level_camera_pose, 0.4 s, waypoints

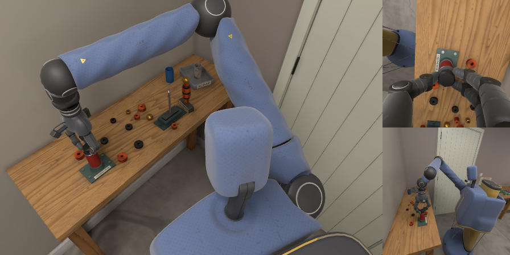R -356 739 554, -1 100 0, -79 -1 61, 27, tips 0 -27 176, 15 23 178, -15 23 177. Base. Camera 881, 1 75 66, 100 -2 0
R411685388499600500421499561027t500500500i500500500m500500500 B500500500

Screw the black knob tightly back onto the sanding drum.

R411685389499600500407499535035t500495501i500505500m500505500
